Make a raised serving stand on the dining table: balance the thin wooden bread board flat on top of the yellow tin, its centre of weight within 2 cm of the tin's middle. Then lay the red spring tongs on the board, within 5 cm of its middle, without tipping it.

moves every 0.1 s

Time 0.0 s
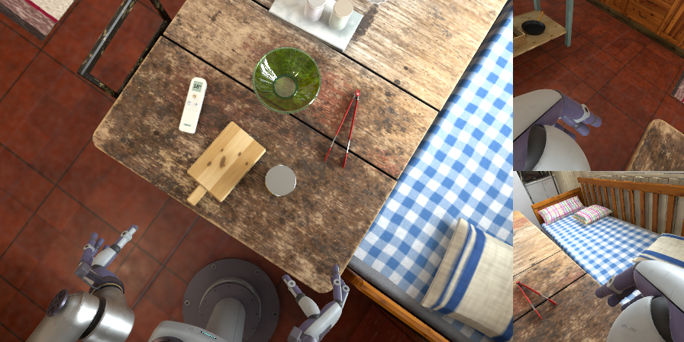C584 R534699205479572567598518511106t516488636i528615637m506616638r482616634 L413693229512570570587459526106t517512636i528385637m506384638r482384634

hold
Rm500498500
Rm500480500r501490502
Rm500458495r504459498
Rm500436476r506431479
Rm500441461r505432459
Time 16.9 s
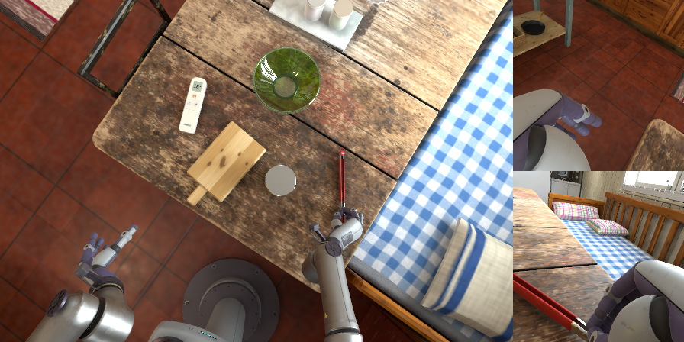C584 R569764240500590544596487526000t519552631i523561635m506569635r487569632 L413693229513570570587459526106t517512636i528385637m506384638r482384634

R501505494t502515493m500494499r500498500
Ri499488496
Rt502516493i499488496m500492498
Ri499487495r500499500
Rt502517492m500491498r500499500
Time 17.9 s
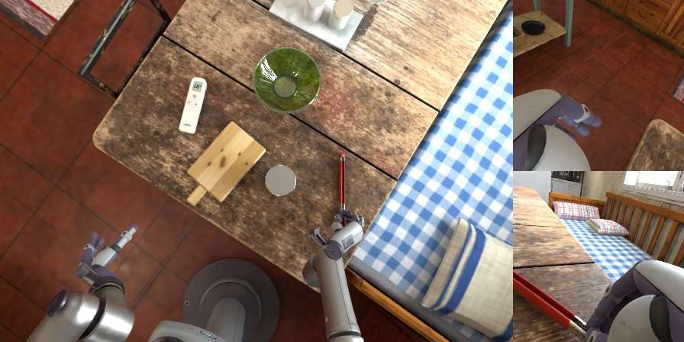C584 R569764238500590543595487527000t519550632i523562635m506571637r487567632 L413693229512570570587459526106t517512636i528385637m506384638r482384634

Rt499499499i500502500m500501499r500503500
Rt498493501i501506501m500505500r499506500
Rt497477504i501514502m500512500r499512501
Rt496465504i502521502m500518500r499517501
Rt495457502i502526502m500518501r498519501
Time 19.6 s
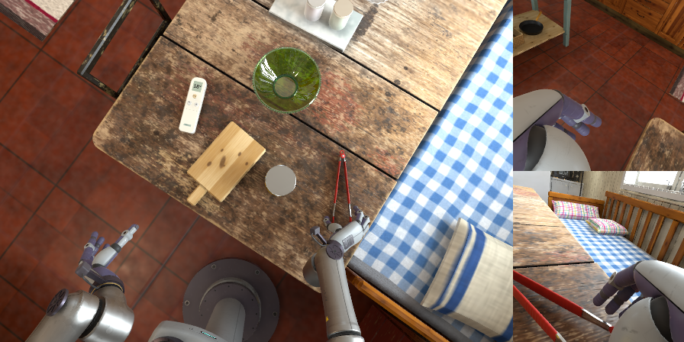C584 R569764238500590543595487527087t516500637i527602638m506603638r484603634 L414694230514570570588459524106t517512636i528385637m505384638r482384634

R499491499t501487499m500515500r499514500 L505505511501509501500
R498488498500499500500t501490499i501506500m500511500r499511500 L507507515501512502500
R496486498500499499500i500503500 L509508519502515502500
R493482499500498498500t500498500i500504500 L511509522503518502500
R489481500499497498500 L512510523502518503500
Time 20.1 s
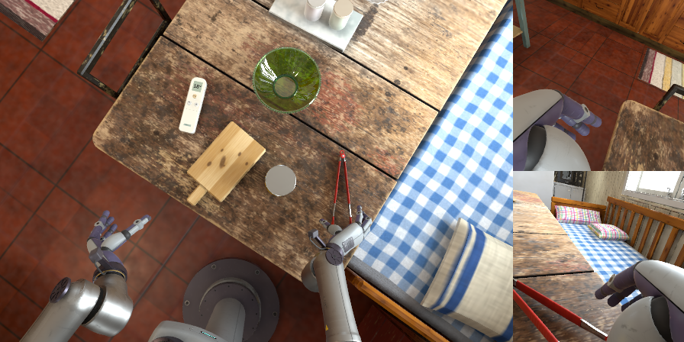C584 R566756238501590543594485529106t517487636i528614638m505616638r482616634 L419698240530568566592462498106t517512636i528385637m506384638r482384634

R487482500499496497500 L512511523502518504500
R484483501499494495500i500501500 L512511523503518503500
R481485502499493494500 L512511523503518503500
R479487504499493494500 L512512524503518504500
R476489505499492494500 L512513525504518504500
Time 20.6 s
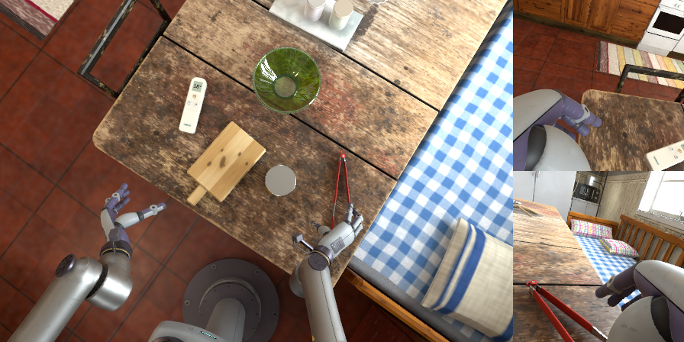C584 R557748239505591542588477540106t517488636i528615637m506616638r482616634 L426704253546568556588469464106t517512636i528385637m505384638r482384634

R474490505500491493500 L513513525504518504500
R474490505500492493500 L513513524504517504500
R473490506500492493500 L512513525505517504500
R474490506500491493500 L512513524505517504500
R474491507501491493500 L512513523505517504500
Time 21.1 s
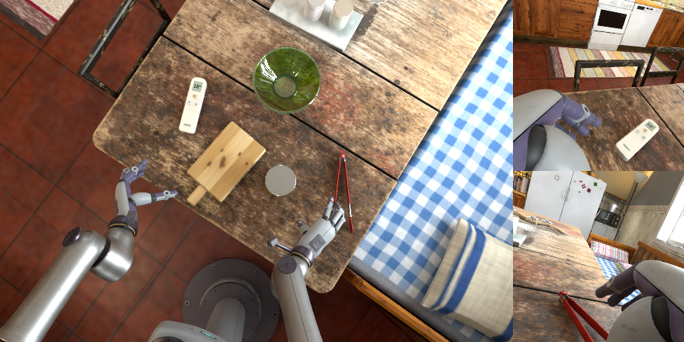C584 R543742241510590543576465554106t517487636i528615637m505616638r482616634 L433712266558568544573480435106t517512636i528385637m506384638r482384634

R472491507501492493500 L513515524506517504500
R472492507501492493500 L512514523507517504500
R472492508501492493500 L512514523507517504500
R471493509501492493500 L511514523507516503500
R472493509502492493500 L511514522508516503500
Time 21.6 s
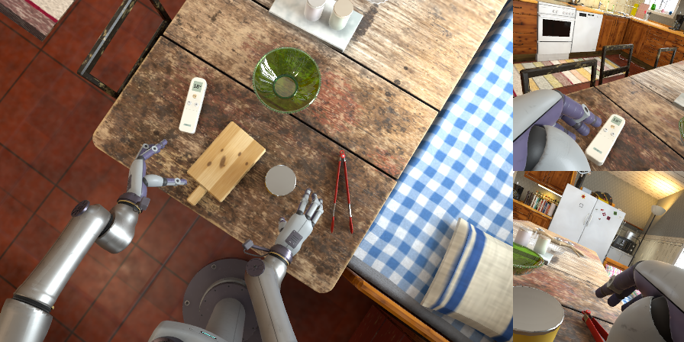C584 R527738245516587547562454564106t517487636i528615637m505616638r482616634 L440720278565568533550495413106t517512636i528385637m505384638r482384634

R472493510503492493500 L511513522509516503500
R472495511503492493500 L510513521509515503500
R472496512502492493500 L510513521510515503500
R472497512503492493500 L510513520511515503500
R473499513503493493500 L509513518511514503500
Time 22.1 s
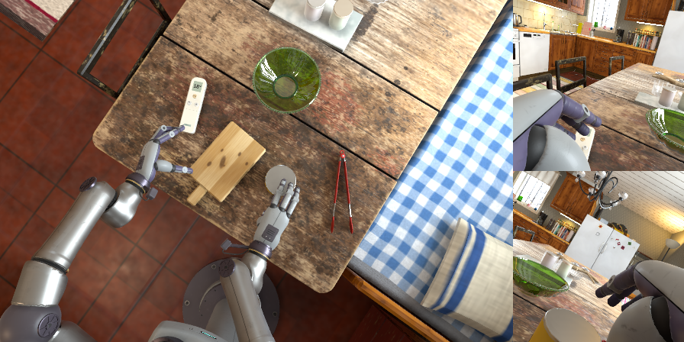C584 R512735252519582554545443569106t517487636i528615637m505616638r482616634 L446728289569568526522515403106t517512636i528385637m506384638r482384634

R473499514504493493500 L508514518512513502500
R474501516504494493500 L508515517512513502500
R475504517505494493500 L508514516512513502500
R478506519505494494500 L508513514513513502500
R478508520505495494500 L507514514514513502500
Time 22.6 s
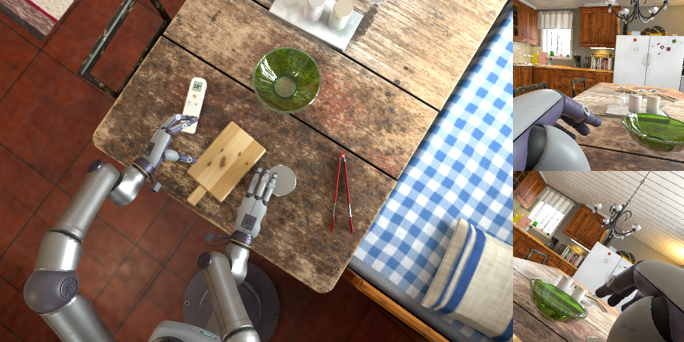C584 R498737261523574563529433568106t517487636i528615637m505616638r482616634 L450736298571566524495538408106t517512636i528385637m505384638r482384634

R482509520505496494500 L507514513514511502500
R484511520505497494500 L507514512514511502500
R488511517505497495500 L506514511514511502500
R490510515505498496500 L505513510515510502500
R494509512504499497500 L505511507514509501500
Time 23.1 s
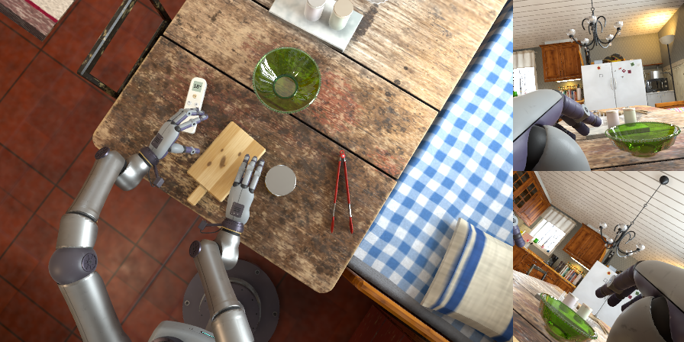C584 R491742271526566570519425563106t517487636i528615637m505616638r482616634 L453742304573563526475560424106t517512636i528385637m506384638r482384634

R495507508503499498500 L503510506511507501500
R498504505 L502507504507504501500
R499502503 L501504502504502500500
R500501501 L501502501502501500500
R500501500
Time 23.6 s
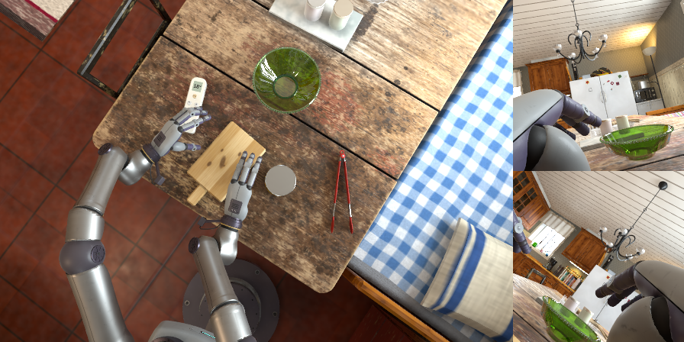C584 R490743273526564572518424562106t517487636i528615637m505616638r482616634 L454745305574561528470567432106t517512636i528385637m505384638r482384634

hold
hold
R500507503 L501505503500501500500
R500515506 L503512507500502501500
R501524508500500499500 L504521509
R501528507 L504525508500501501500
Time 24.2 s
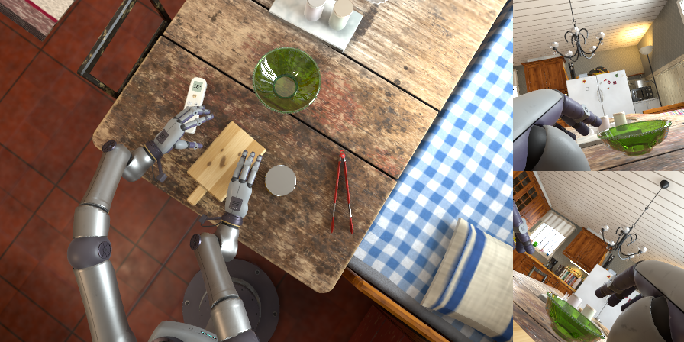C584 R490750275527564572517424562106t517487636i528615637m505616638r482616634 L455750308574562526468567433106t517512636i528385637m505384638r482384634

R501526505501500500500 L502524505
R500519502 L500517502
R500512500 L499512500
R500509500 L500508500
R500509501
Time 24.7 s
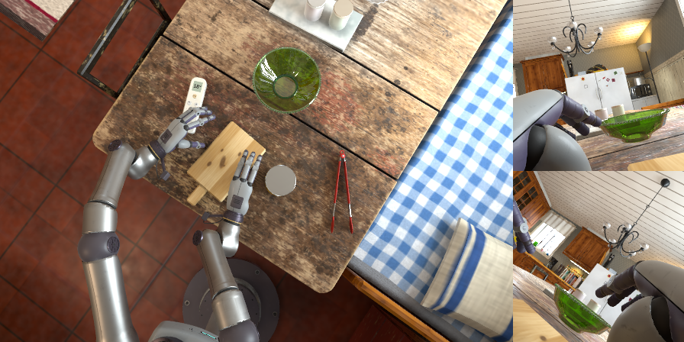C584 R490757276526564572518423562106t516490636i528615637m505616638r482616634 L455757309573563526467566433106t519510637i528385637m505384638r482384634

Rt501496499 Lt496503499
Lt496504498
R501508501t502494498 Lt495505498
R501507501t502493498 L503506499
R498503502t503492498 L507503495t494505498
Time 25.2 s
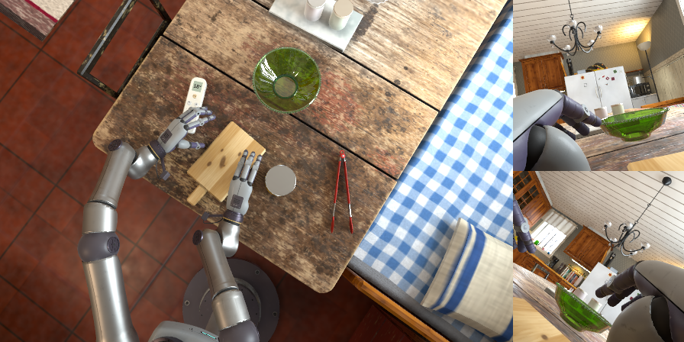C584 R490758276526565572518424562106t516492637i528615637m506616638r482616634 L455757309573563525467566433106t519510636i528385637m506384638r482384634

R494500504t502491497 L510501490t495506498
R491499506t504491497 L511501489t497506498
R491500506 L509502492t500506498
R492501505 L508503493t503507498
R493502504t510498500 L507503494t507507498
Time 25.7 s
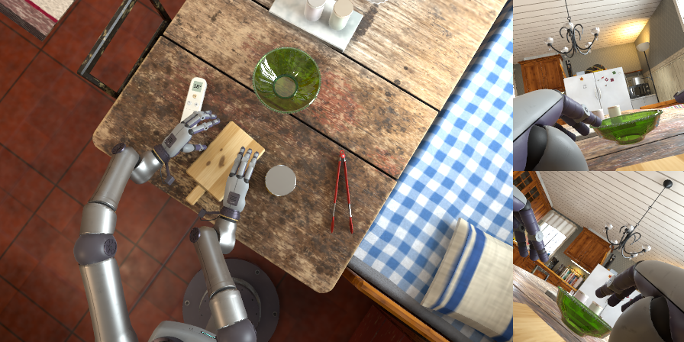C584 R487757279527564572517423562106t509484633i528615637m505616638r482616634 L459757305573563526466566433106t507510635i528385637m506384638r482384634

R494502503t513499501 Lt510508498
Rt516500502 L505504497t513508499
Rt519502502 Lt515508499
Rt521503502 Lt518508499
Rt523504503 Lt520508499
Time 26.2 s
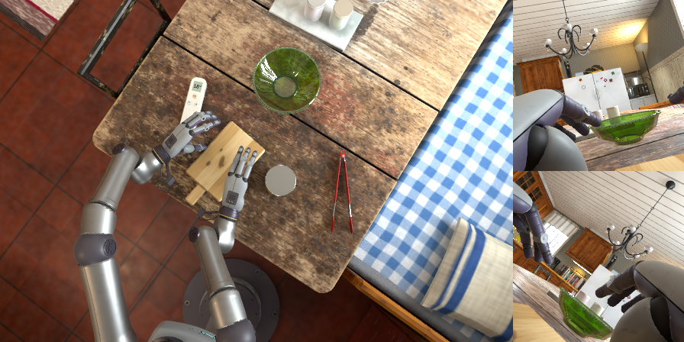C584 R487757279527564572516424563106t508483633i528615637m506616638r482616634 L459756305572564526465567434106t506511635i528385637m506384638r482384634

R496502502t524505503 L505504497t521508499
R496498502t525506503 L505501496t523508498
R496494502t526507503 L505496496t524508498
R496486502 L505488496t525506499
R495478502t524511504 L506481497t527501500
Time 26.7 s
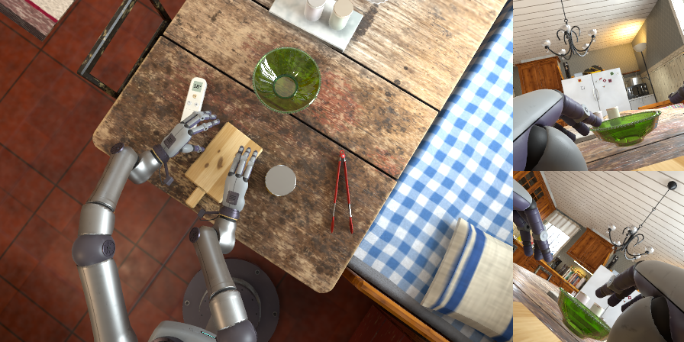C584 R487755279527565571515424563106t512481633i528615637m506616638r482616634 L459754305572564526465567435106t508521632i528385637m506384638r482384634

R494470502t525513504 L507472497t529496502
R495464502t526514504 L507466497t530493503
R495455502t526514504 L508458496t530490503
R494451501t526514503 L508453496t530489504
R492452501t527515503 L508453496t529488504
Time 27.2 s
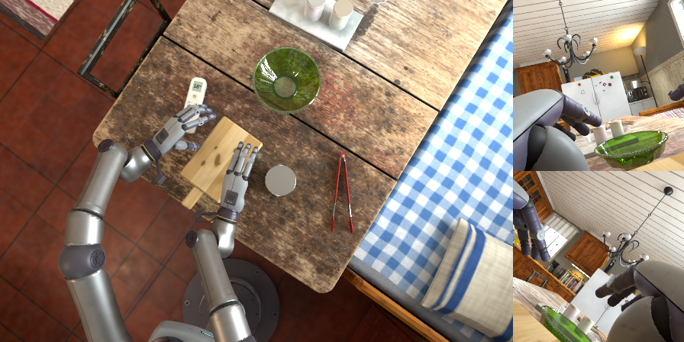C584 R488735279527564572514424563106t514485635i528615637m506616638r482616634 L458735305572564526464567435106t511519633i528385637m506384638r482384634

R492457502t527514503 L509458497t530488503
R493469502t528513502 L510470496t530488503
R493481502 L509481496t531490502
R492491502t529513502 Lt532491501
L510495496t533492500
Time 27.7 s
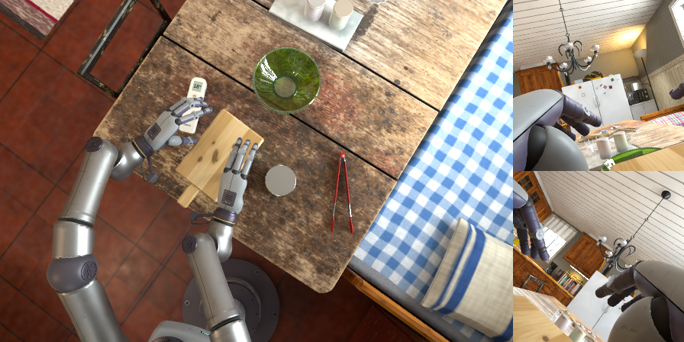C584 R488722279528564571514424563106t514487635i528615637m505616638r482616634 L458722305572564526463567436106t512512635i528385637m506384638r482384634

R492498502t529513502 Lt533492500
Rt530513502 Lt533492500
hold
hold
Lt531491501
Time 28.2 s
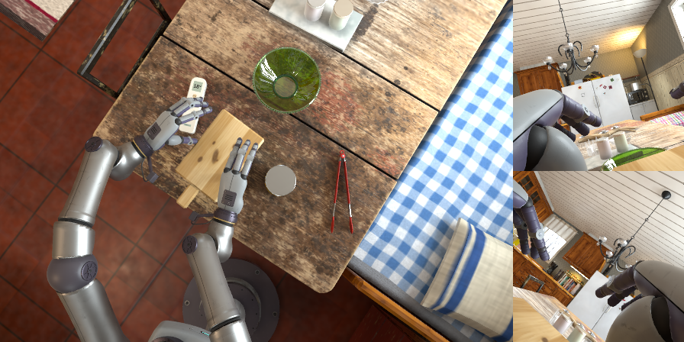C584 R488721279528564571514424563106t514488635i528615637m506616638r482616634 L458722305572565527463567436106t513512635i528385637m506384638r482384634

R495498501502501504500 L514498494497497496500t530492501
R504497499502500504500t531513501 L521497491497496496500t530492501
R516496495503499503500t529513501 L532496486496496496500
R529495491503498503500 L543495480496494496500
R538494488502497504500 L551494476497493495500t533494500
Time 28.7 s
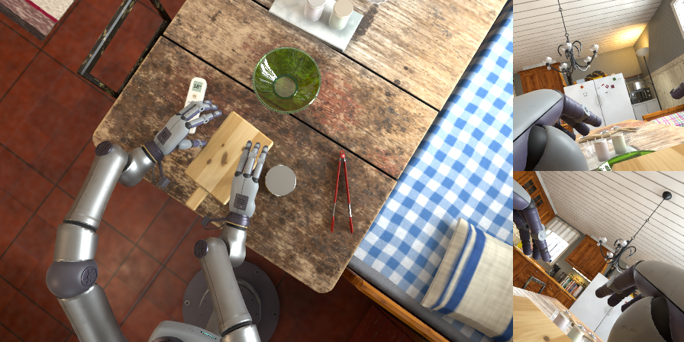C584 R495721276526564572511424564106t516487636i528615637m506616638r482616634 L465721303571565528465567435106t511510636i528385637m505384638r482384634

R541495488502497504500t528513501 L553495474497493496500
R540497488502497504500t529513501 L553497475497493496500t534496500
R540499487503497504500t530514501 L553499475497493496500t533496499
R541501488503496504500t530515502 L553501474497493496500t533496499
R539503489502496504500t529515502 L552502475497493495500t533496499
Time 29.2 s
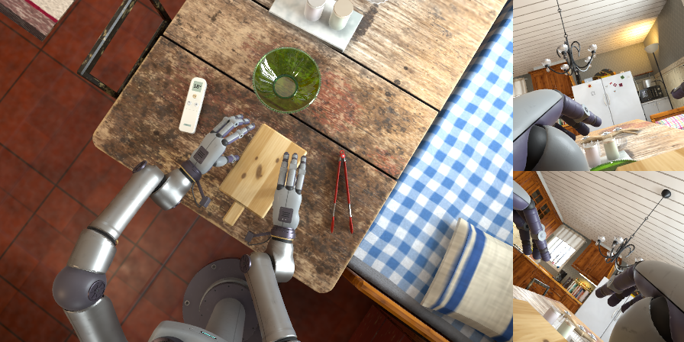C584 R523720268518565574505424565106t515486635i528615637m506616638r482616634 L491720291567565536472567432106t512511636i528385637m506384638r482384634

R532506490502498504500t528516502 L546505478497494495500t533496499
R517509495502500504500t528516503 L531508485
R503510500t528515503 L519510490497497496500t531494500
R496513502502501503500t527515503 L512512494
R493512502t528514502 L510511495497497495500t530493500
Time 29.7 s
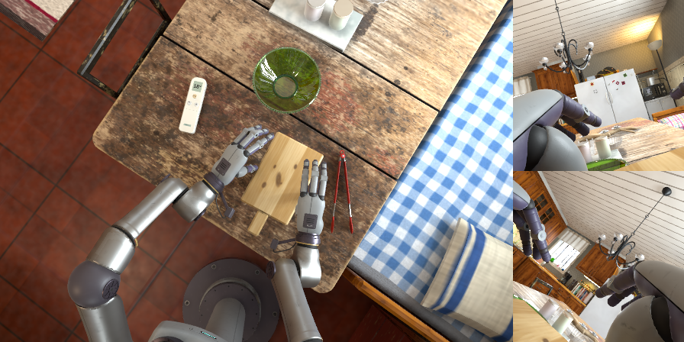C584 R535725265514565575503424565106t513489636i528615637m505616638r482616634 L502726286566565538474567431106t513513635i528385637m505384638r482384634

R492509503t527513502 L509509496t530493501
R492505503t527512502 L508504496t529493501
R493502502t530511501 L505501498t529493501
R494500501t530510501 L504501498t529493501
R495499501 L504500499
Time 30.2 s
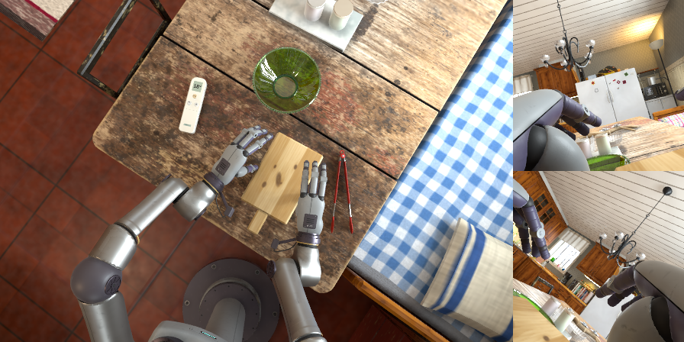C584 R536728264515565575503424565106t516490636i528615637m505616638r482616634 L501728287566564538475567430106t515511636i528385637m505384638r482384634

R496499501t528510500 L504500499t527495500
R496499501 L503500499
R496499501t524510500 L503499499t526497499
R495499501 L503499499
R495499501t519509501 Lt523498499
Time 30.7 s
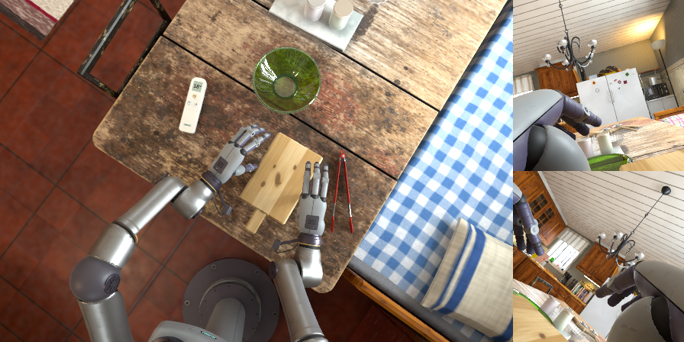C584 R537728264514565575503424565106t523489636i528615637m505616638r482616634 L500729288567564538476567430106t520511636i528385637m506384638r482384634

Rt518509501 L505499498
Rt517509501 Lt521498499
R495499502t516508501 Lt520497499
Rt515507501 L505498497t519497499
R496499501t514507501 L504498497t519497499
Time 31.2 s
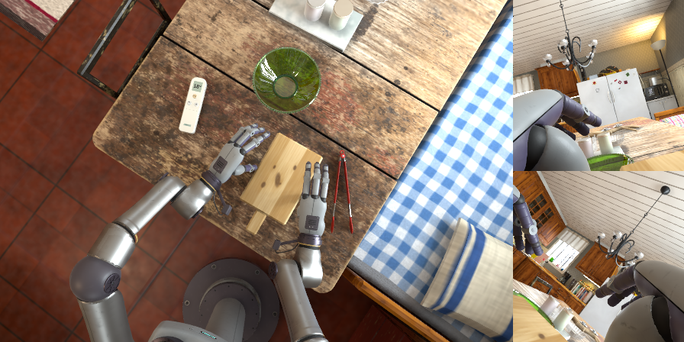C584 R537728264514565575504424565106t522489636i528615637m505616638r482616634 L500729288567564538476567430106t521512636i528385637m505384638r482384634

R498499500t514507501 L502498499
R500499499t513507501 L500499501t517497500
R503499497 L496499503t514497500
R505498495t509505501 L495499504t511497500
R505498496501501502500 L496499503t507497500
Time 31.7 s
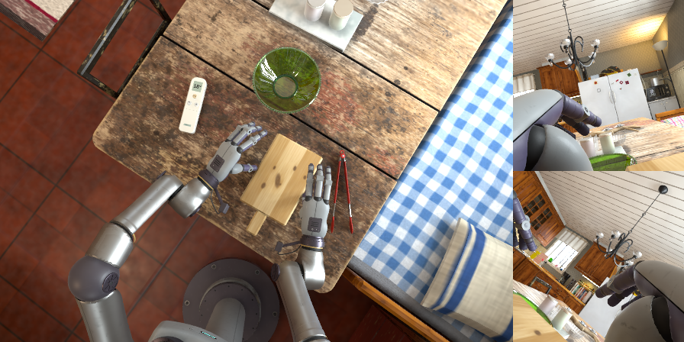C584 R539728262514564575504424564106t529492637i528615637m506616638r482616634 L498728289567563538478567429106t531512636i528385637m505384638r482384634

R503499498t501501500 L497500502t502498500
Rt501499500 Lt499499500
Rt499498499 Lt493501500
Rt490496499 Lt488502500
Rt488496499 Lt488503500
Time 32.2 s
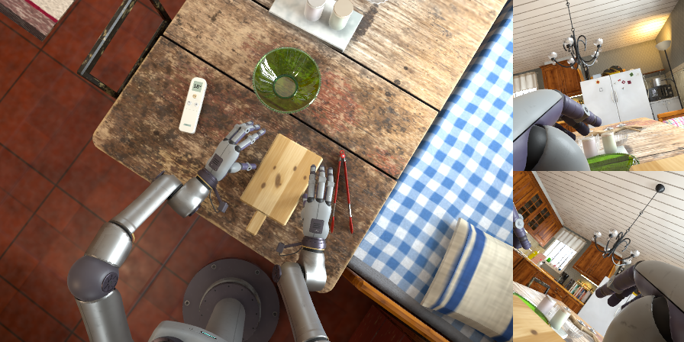C584 R540728262513564576506423564106t528491637i528615637m505616638r482616634 L497728290568563538479566428106t527511636i528385637m505384638r482384634

R501500500500501500500t489497499 L499499500t492502500
R502500499500503501500 L495497501501500500500t496501500
R504499498500505502500 L490494501t497500500
R507499497499509503500t499499500 L483491501501501499500
R510500495499512505500 L476489501501501499500
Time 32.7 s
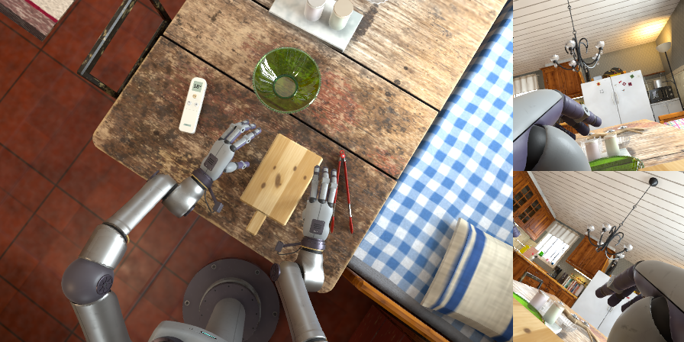C584 R542728261518565574513424563106t517488636i528615637m506616638r482616634 L493726290568562539479568429106t518513636i528385637m505384638r482384634

R512502494498515506500 L470487499
R514504493498517507500t500509501i500496501m500495500r500495500 L469486496
R514506492498517507500t500514501i499490501m500490500r501490500 L468487494
R515507492497516507500i499487500m500488500r501489500 L468488492499500500500
R515508493497516508500i499489500m500488500r501489500 L468488491
